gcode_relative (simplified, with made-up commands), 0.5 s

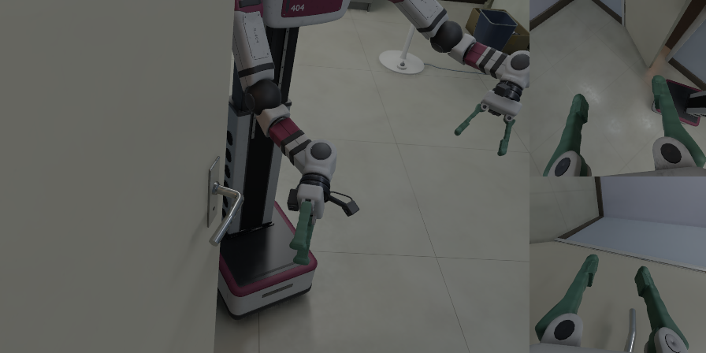R 637 -301 1078, 73 -60 -32, 13 -33 93, 60. L 519 295 1092, 32 -61 -73, -83 -55 10, 100. Camera 1083 -685 1790, -62 39 -68, 45 89 10

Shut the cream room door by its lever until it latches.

T1 G91 G1 X-18.1 Y-26.9 Z25.7 A9.7 B-0.1 C-18.3 S60.0
